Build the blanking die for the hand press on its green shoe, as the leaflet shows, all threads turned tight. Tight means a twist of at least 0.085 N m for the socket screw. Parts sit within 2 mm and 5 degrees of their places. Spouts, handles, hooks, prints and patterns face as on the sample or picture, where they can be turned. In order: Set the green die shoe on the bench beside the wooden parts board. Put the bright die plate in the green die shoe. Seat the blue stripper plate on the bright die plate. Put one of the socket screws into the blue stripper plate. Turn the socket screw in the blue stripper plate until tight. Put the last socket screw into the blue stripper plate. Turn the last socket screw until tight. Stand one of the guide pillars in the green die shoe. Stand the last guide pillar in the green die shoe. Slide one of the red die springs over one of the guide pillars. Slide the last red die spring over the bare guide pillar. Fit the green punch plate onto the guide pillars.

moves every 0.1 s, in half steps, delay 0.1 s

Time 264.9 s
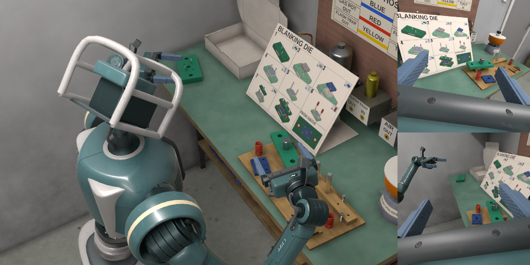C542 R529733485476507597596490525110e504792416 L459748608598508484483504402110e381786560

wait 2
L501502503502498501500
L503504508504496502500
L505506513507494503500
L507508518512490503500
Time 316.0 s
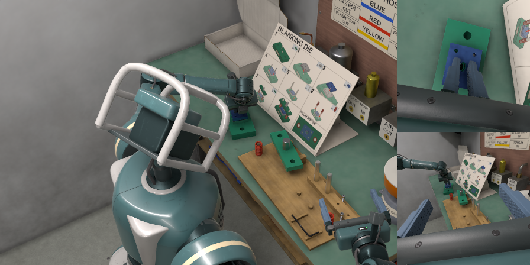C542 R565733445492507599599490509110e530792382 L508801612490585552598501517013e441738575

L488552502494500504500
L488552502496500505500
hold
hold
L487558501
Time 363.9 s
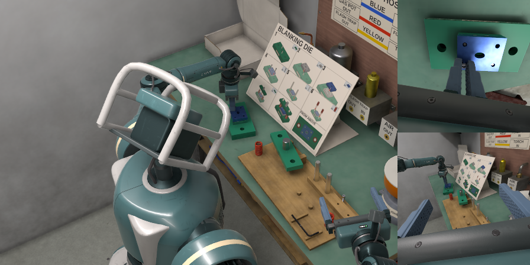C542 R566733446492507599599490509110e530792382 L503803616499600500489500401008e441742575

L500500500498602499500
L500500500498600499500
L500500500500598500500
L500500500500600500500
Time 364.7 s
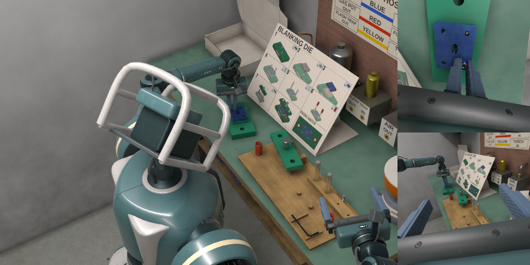C542 R566733446492507599599490509110e530792382 L503803616499600500400499506008e441741575

L500500500500592500500
L500500500500558500500
hold
hold
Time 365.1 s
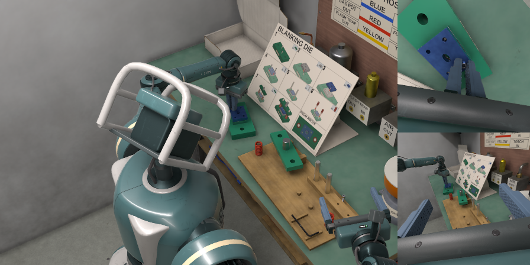C542 R566733446492507599599490509110e530792382 L503803616499600500422499563008e441741575

L500500500500500500500
L500500500500494500510
L500500500500454500507
L500500500500412500500
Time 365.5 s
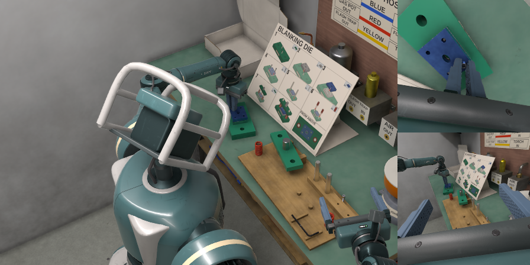C542 R566733446492507599599490509110e530792382 L503803616499600500422499563013e441741575

L500500500500394500500
L500500500500390500500e500494500
L500500500500390500500
L500500500502390501500
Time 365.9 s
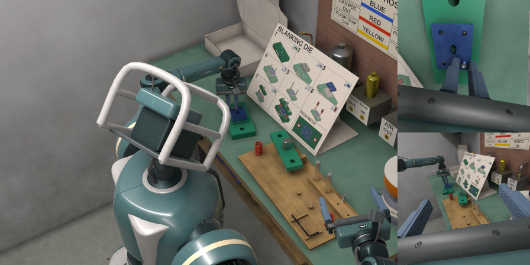C542 R566733446492507599599490509110e530792382 L503803616499600500400499493015e441741575

L500502500502392501500
L500500500500392500500
L500500500500392500500
L500500500500390500500
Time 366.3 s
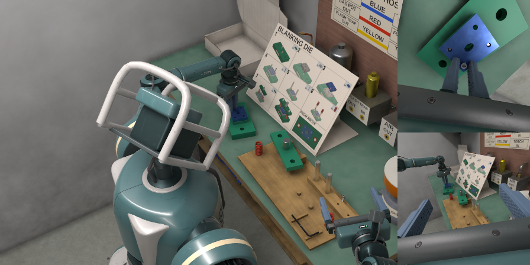C542 R566733446492507599599490509110e530792382 L503803617499600500438499422015e441741575

L500500500502390501500
L500498500502390501500
L500498500500390500500
L500500500500390500500
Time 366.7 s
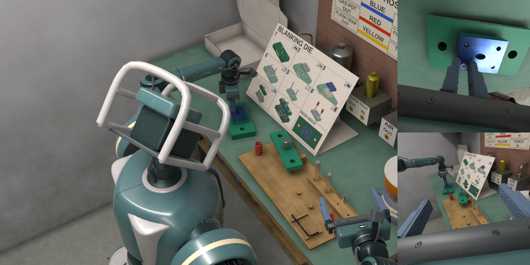C542 R566733446492507599599490509110e530792382 L503803616499600500516500401015e441742575

L500502500502390501500
L500500500502390501500
L500500500500390500500
L500500500500392500500
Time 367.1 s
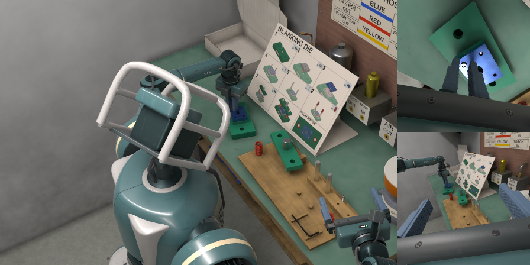C542 R566733446492507599599490509110e530792382 L503803617499600501585501447015e441742574

L500500500500392500500
L500500500500398500500
L500500500500436500500
hold
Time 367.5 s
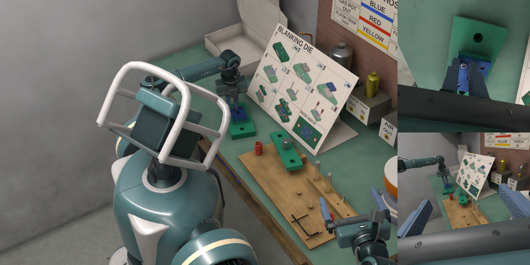C542 R566733446492507599599490509110e530792382 L503803616499600500597501524015e441743574

hold
L500500500500500500485
hold
hold
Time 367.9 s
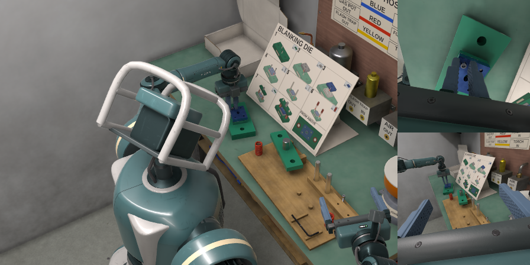C542 R566733446492507599599490509110e530792382 L503803616499600500594501534012e441743574

hold
hold
hold
L499500502500540500500
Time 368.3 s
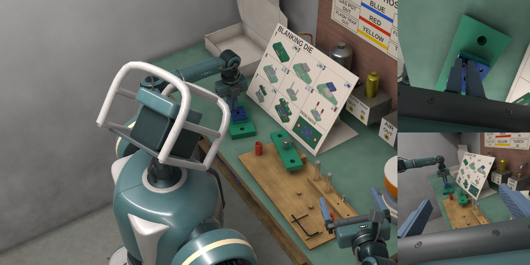C542 R566733446492507599599490509110e530792382 L503803616499600500594501534008e441743574

L500500500500578500500
L500500500500590500500
L500500500500590500500
L500500500500592500500
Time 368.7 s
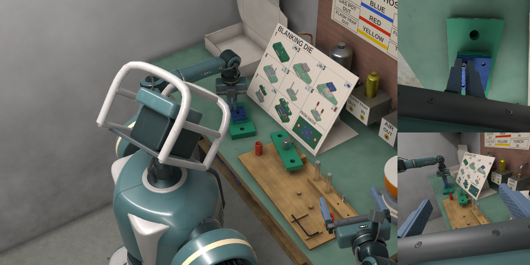C542 R566733446492507599599490509110e530792382 L503803616499600500599501488008e441743574

L500500500500592500500
L500500500500590500500
L500500500498592499500
L500500500498592499500
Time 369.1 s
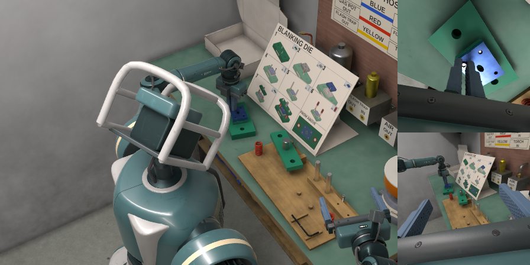C542 R566733446492507599599490509110e530792382 L503803616499600500569501427008e441742574

L500500500500592500500
L500500500500592500500
L500500500498588499500
L500500500498574499500
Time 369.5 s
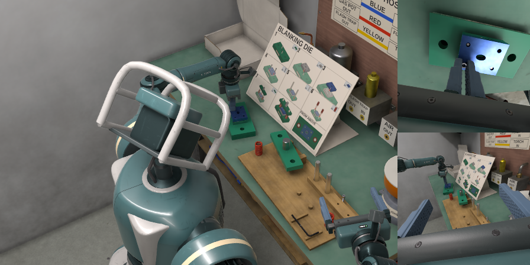C542 R566733446492507599599490509110e530792382 L503803616499600500505501400008e441742574

L500500500500562500500e499492502
L500500500500556500500
L500500500500556500500
L500500500500554500500
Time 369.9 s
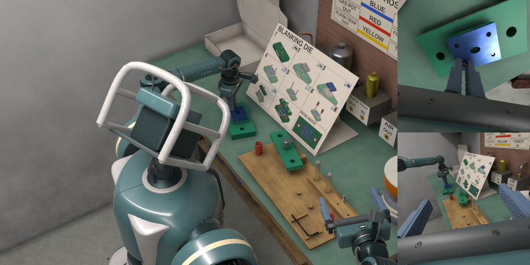C542 R566733446492507599599490509110e530792382 L503803616499600500456500410008e441741575

L500500500498554499500
L500500500498554499500
L500500500500552500500
L500500500500542500500
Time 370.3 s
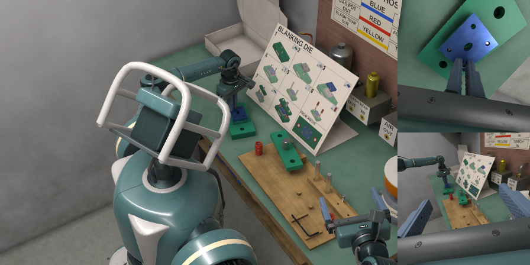C542 R566733446492507599599490509110e530792382 L503803617499600500424499435008e441741575

L500500500500528500500
L500500500500494500500
hold
hold
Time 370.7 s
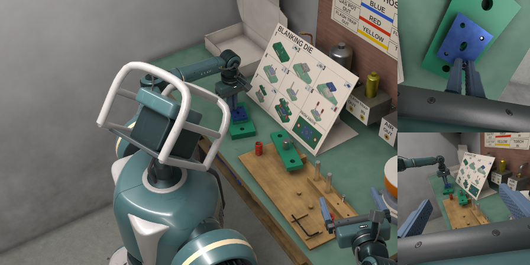C542 R566733446492507599599490509110e530792382 L503803617499600500414499449008e441741575

hold
hold
L500500500500514500500
L500500500500528500500
L500500500500522500500
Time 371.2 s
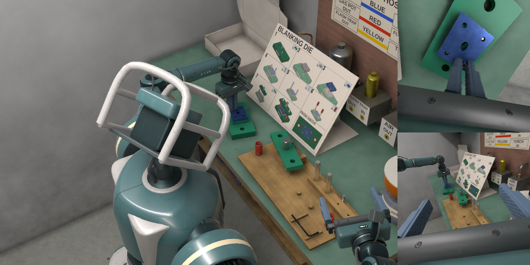C542 R566733446492507599599490509110e530792382 L503803617499600500413499450008e441741575

hold
hold
L500500500500500500516
hold
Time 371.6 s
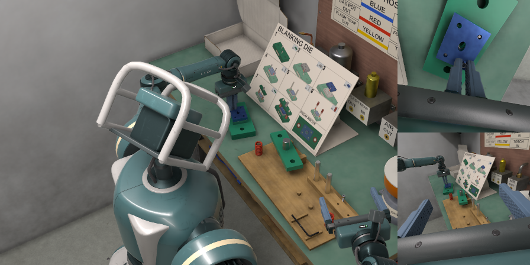C542 R566733446492507599599490509110e530792382 L503803617499600500409499459008e441741575

hold
L500498500
L500494500
L503476499505496498500
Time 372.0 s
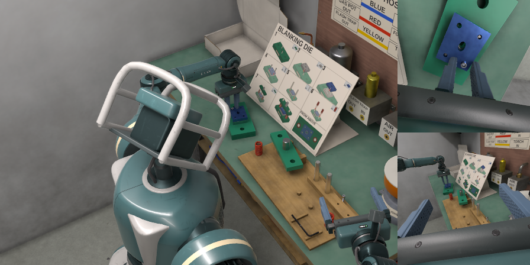C542 R566733446492507599599490509110e530792382 L503803617499600500409499459024e441741575

L506456496509488495500
L520442484515480491500
L536444472518476488500
L549456462517474485500
